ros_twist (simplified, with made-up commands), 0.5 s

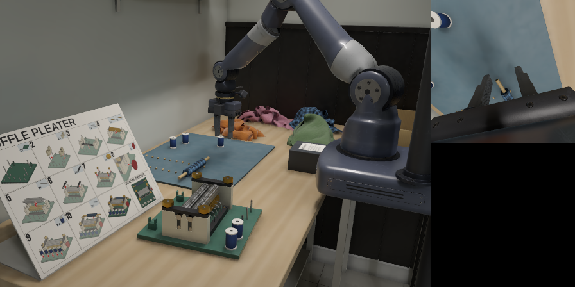R 549 -138 105, 0 1 -100, -98 17 0, 43. Base. Camera 5 1119 510, 40 -87 -31, -91 -42 2

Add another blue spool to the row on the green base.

twist: {linear: {x: 0.121, y: -0.233, z: -0.028}, angular: {x: 0.01, y: 0.01, z: -0.54}}
gripper: {position: 0.043}
cmd_vel: {linear: {x: 0.000, y: 0.000}, angular: {z: 0.000}}
